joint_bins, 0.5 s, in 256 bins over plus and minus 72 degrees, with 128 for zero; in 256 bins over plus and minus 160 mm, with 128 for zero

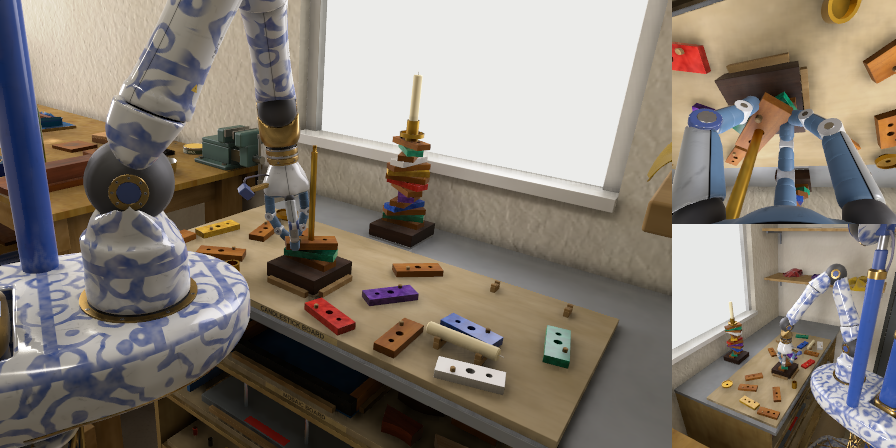R joints 12 21 48 132 -39 36 -7, 373 156 102, 12 -5 -99, 30 95 -1, 25, tips 0 -39 148, 7 9 147, -7 8 147. Torso joints 576. Base. Camera -49 -721 499, 48 80 -36, 87 -49 5

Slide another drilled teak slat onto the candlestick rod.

122 128 123 130 122 126 137 19 128 128 128 128 128 128 128 128 128 128 128 128 128
